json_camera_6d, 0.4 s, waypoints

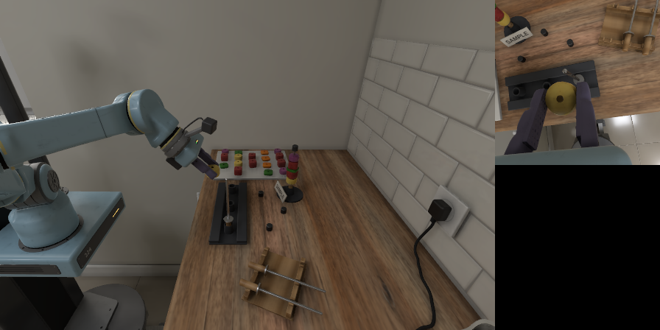R -83 17 564, 68 63 37, 0 50 -87, 33. Camera 503, 1 -87 -50
{"arm": {"position": [-0.083, 0.017, 0.564], "rotation": [0.733, -0.590, -0.339, 0.004, 0.501, -0.865], "gripper": 0.033}}

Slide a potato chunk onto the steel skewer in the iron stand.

{"arm": {"position": [-0.052, 0.023, 0.566], "rotation": [0.733, -0.590, -0.339, 0.003, 0.501, -0.865], "gripper": 0.025}}
